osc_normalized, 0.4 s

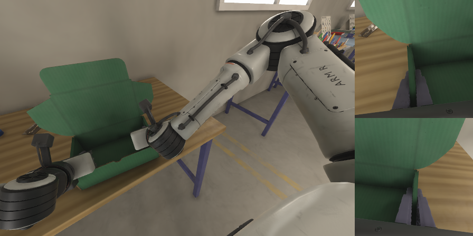R 536 -113 47, 82 -1 -57, -1 -100 0, 9. L 535 122 24, 81 -1 -59, 0 -100 1, 9. Base. Camera 145 -40 408, 69 -36 -63, -47 -88 0

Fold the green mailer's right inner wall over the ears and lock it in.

[-0.010, -0.003, -0.095, 0.001, -0.011, -0.008, 0.87, 0.000, 0.000, 0.000, 0.000, 0.000, 0.000, 1.00, 0.000, 0.000, 0.000]
